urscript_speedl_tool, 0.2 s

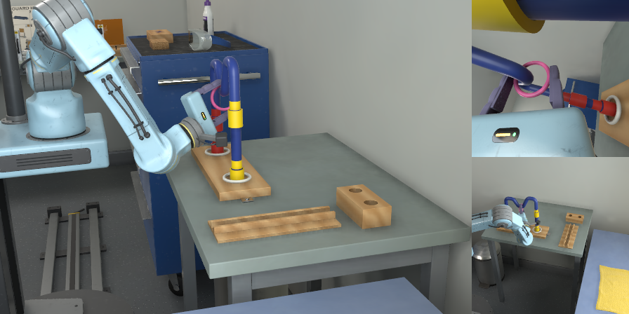R -26 312 1318, 78 -32 53, 36 93 5, 62. Base. Camera 461, -1 30 95, 100 3 0

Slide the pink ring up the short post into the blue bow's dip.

speedl(in_tool([-0.001, 0.002, -0.001, 0.00, 0.00, 0.00]), a=5)
rq_move(0)
set_base([0.000, 0.000, 0.00])
